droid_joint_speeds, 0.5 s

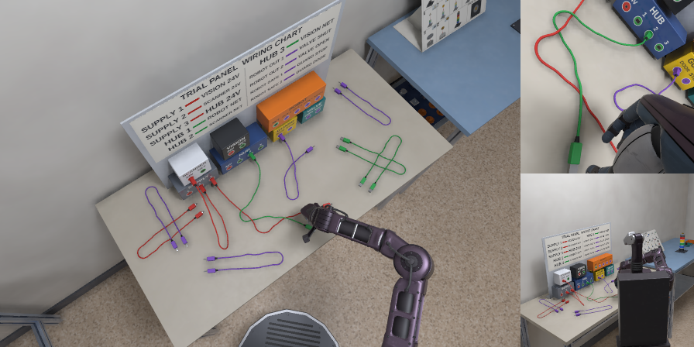R joints 103 12 -119 89 84 -49 37, 522 42 84, -12 -24 -96, 73 64 -25, 17, tips 13 19 104, 13 60 105, 5 37 62, -8 33 55, -18 33 50. Torso joints 658. Base. Camera 171 150 1322, 38 7 -92, 17 -99 -1

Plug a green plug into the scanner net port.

[-0.07, -0.04, 0.05, 0.07, -0.34, -0.34, 0.90, 0.79, 0.000, 0.000, 0.000, 0.000, 0.000, 0.000, 0.000, 0.000, 0.000, 0.000, 0.000, 0.000, 0.000, 0.000, 0.000, -0.001, 0.000, 0.000, 0.000]
